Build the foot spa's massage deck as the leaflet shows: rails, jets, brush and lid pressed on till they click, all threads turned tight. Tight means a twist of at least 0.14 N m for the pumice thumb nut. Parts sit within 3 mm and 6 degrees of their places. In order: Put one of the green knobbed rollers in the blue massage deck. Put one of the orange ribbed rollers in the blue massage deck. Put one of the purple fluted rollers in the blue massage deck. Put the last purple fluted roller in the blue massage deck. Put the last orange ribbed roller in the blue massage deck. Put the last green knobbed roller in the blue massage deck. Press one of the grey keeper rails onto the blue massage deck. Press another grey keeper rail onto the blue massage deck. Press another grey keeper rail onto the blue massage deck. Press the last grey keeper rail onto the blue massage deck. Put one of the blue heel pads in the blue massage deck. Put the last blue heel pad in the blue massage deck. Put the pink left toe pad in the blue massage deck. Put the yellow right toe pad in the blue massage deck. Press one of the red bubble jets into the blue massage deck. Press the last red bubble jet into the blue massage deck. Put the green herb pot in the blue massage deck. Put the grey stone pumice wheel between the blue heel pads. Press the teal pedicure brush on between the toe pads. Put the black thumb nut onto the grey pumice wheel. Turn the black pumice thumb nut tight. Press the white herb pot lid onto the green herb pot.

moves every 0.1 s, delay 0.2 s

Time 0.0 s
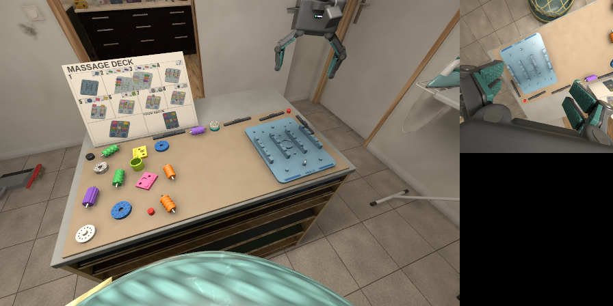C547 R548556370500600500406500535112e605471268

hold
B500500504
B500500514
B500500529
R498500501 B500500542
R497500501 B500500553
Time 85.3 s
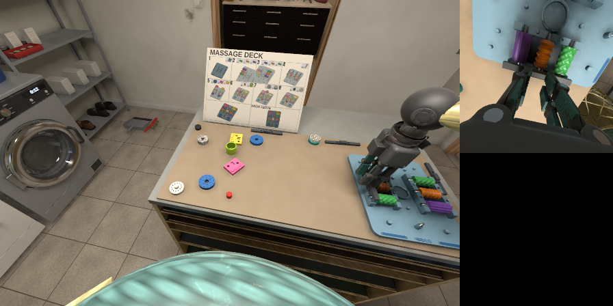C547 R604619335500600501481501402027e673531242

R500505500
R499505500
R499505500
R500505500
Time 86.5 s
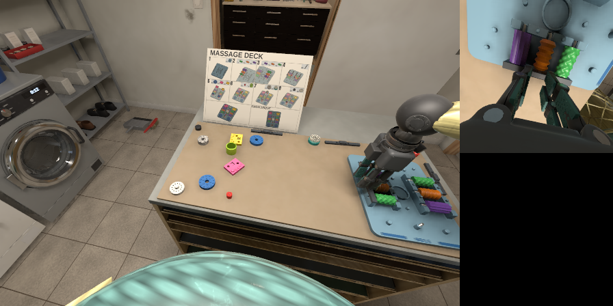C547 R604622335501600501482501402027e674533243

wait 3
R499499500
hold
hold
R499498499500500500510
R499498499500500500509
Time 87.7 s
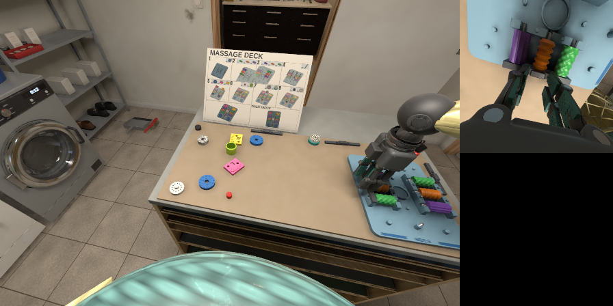C547 R604622335501600501482501402036e674532242

R501488508500503500500
R503487521500507500500
R504491531500515500500e491491521
R505495535500524500500e490492525
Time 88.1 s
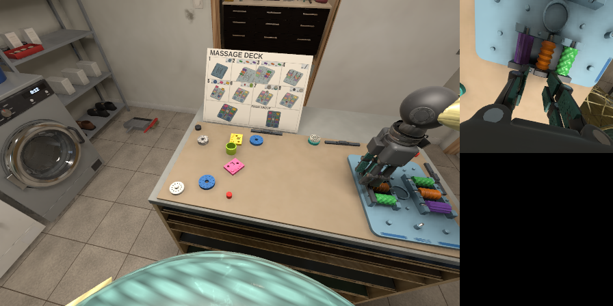C547 R604618338500600501478501402036e673531243

R505499535500530501500
R505500536500532501500
R506500536500532500500e486491527
R506501536501532500500e486493526
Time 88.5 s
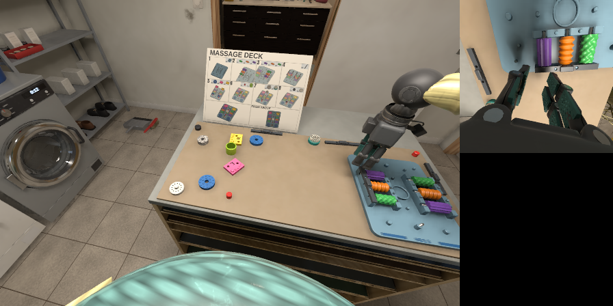C547 R607616353500600500444500417036e668526253

R505501535501532500500e486493526
R505501535501532500500e485493526
R505501535501532500500e484494526
R505502534500531500500e484496526
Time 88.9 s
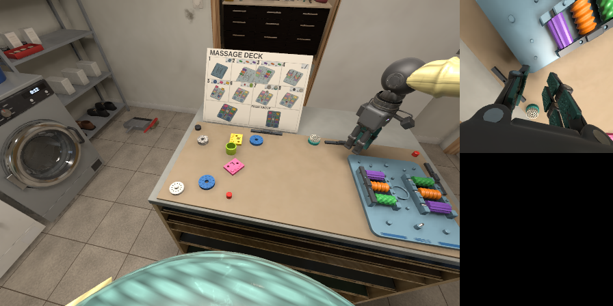C547 R610617368500600500411499454036e662523265

R506502533500529500500e484497525
R505503532501525499500e485498523
R504504528501518499500
R504508524501509500500
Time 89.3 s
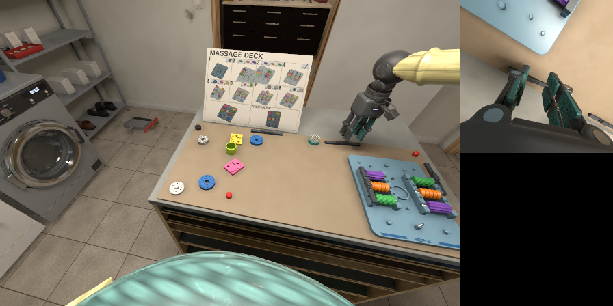C547 R612618384499600499400499499036e655521277

R503510517501503500500
R501510508
R500507502
hold
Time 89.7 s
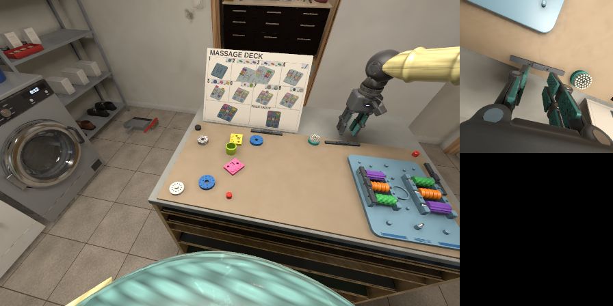C547 R614621393500600500401500512036e650522285

R499500499500500500500
hold
R500499500
R500499500
hold
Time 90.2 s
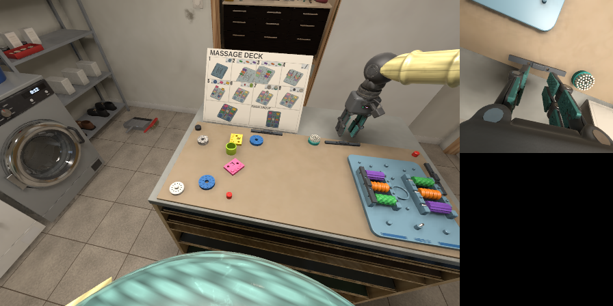C547 R614623393500600500401500512036e650523286

hold
R500505499500501500504
R500511498
R500516497e503508502
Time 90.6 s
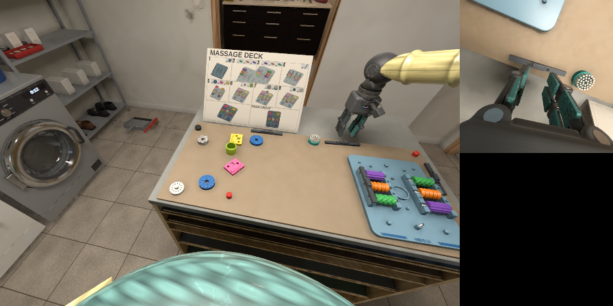C547 R614623393500600500401500512036e650523286

R499517497e504509502
R500514498
R499508499
R499503500
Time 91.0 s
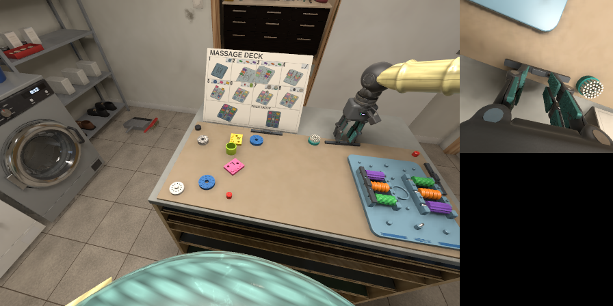C547 R614630392500600500401500513040e651526287

hold
hold
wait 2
R499500500500501500478
hold
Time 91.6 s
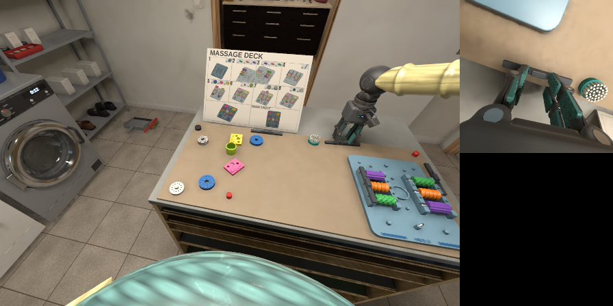C547 R614631392500600500401500513040e651527287

hold
hold
R500497500
R500492500
